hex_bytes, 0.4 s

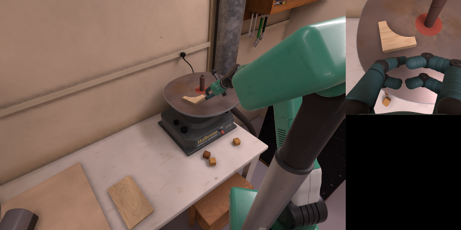R 158 587 865, -39 74 55, 81 0 58, 0, tips 1 0 147, 18 11 108, -18 11 108, -18 -11 108. Camera 956, -5 64 77, 100 7 0

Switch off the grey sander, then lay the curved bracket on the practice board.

99473796F8087FD808FFF800800800800800800800800800800800800
